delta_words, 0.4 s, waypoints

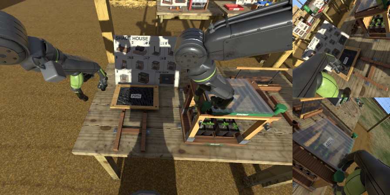R 199 338 278, 0 100 -2, 100 0 0, 41, tips 15 19 124, 24 75 125, 7 75 125, -10 40 66, -22 39 60. L -161 291 289, -3 100 2, -62 0 -79, 44, tips 16 -17 124, 24 -76 125, 6 -76 125, -10 -40 66, -21 -39 60. Base. Head 2 48. Camera 609, 0 74 67, 100 0 0

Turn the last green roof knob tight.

R down 1 near 2 ccw 34 tipleft 1 close 1t500500500i500500500m500500500r500500500l501500500 L near 1 tipaway 0t500500500i500500500m500500500r500500500l500500500 B500500500
